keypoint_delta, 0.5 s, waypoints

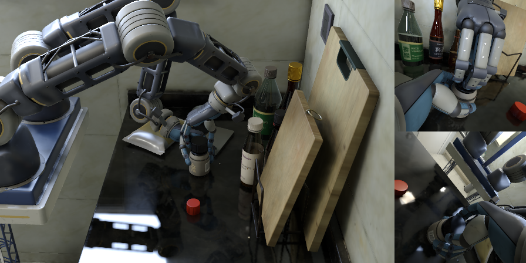R 10 709 1064, 0 100 0, -100 0 4, 37, tips 12 13 104, 18 62 105, 4 63 106, -11 56 102. L 12 763 1065, 25 49 -84, -96 2 -27, 45, tips 13 -11 104, 18 -67 105, 4 -70 105, -10 -69 102. Camera 807, 0 54 84, 100 -1 0

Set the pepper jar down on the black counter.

R498501501477500476524500523t503538488i499478494m500486496r500497499 L500500500514499504486499496t502464489i499523495m500511498r500506499
